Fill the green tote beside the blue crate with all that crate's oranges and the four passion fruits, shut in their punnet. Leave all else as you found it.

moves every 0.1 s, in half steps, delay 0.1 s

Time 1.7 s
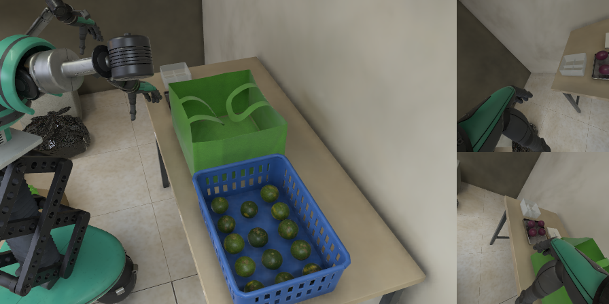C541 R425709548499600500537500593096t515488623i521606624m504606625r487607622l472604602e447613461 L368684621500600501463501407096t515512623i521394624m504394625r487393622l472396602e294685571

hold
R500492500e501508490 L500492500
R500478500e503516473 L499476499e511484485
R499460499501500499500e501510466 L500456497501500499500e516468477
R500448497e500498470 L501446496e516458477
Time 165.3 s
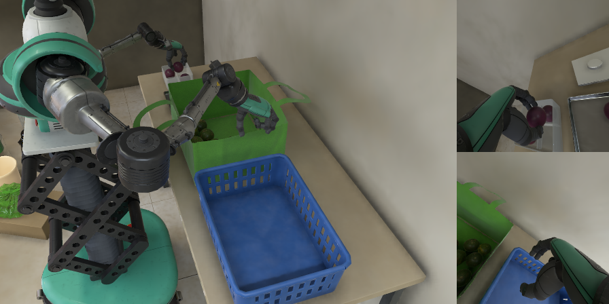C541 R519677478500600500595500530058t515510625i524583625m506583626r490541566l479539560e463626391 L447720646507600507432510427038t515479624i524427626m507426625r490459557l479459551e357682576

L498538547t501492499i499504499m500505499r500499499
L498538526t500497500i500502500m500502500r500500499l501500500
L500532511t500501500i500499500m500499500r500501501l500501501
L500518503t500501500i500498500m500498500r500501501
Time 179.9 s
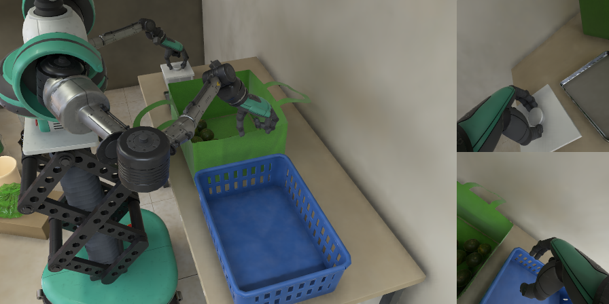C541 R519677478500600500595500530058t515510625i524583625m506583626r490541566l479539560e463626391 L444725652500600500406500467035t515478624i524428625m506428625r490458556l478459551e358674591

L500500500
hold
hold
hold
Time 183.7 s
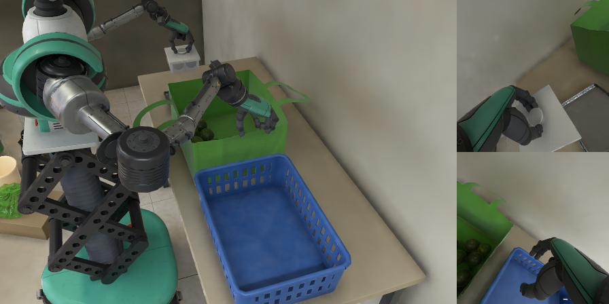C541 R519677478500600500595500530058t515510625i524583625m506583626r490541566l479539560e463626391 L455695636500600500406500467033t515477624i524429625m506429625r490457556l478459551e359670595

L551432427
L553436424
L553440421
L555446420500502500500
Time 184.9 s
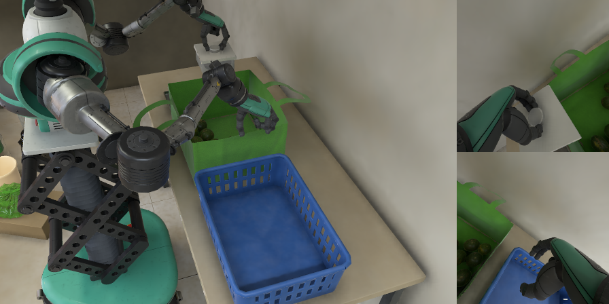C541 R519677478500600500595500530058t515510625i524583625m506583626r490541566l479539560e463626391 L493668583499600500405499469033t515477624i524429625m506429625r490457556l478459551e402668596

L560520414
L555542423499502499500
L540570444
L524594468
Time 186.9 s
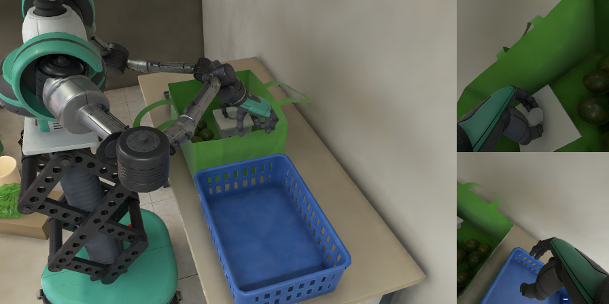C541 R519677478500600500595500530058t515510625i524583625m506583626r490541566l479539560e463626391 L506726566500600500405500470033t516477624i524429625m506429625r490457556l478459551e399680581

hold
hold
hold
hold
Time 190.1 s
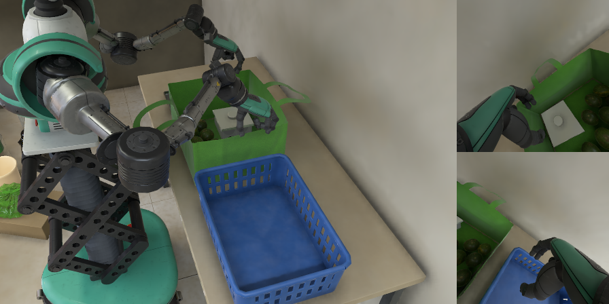C541 R519677478500600500595500530058t515510625i524583625m506583626r490541566l479539560e463626391 L501680564500600499405499470052t516487624i523420625m506420625r490460566l479461559e409672587

hold
hold
hold
hold
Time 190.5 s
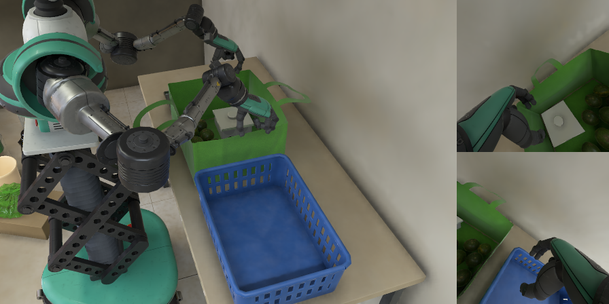C541 R519677478500600500595500530058t515510625i524583625m506583626r490541566l479539560e463626391 L501680564500600499405499470052t516487624i523420625m506420625r490460566l479461559e409672587

hold
hold
hold
hold
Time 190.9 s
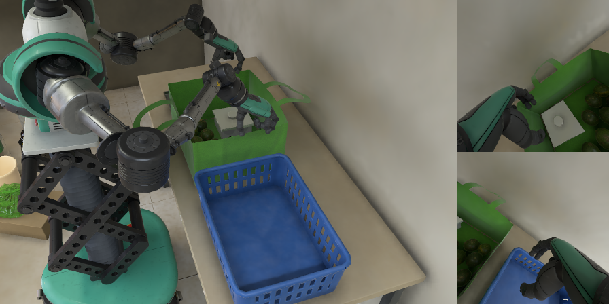C541 R519677478500600500595500530058t515510625i524583625m506583626r490541566l479539560e463626391 L501680564500600499405499470052t516487624i523420625m506420625r490460566l479461559e409672587

done
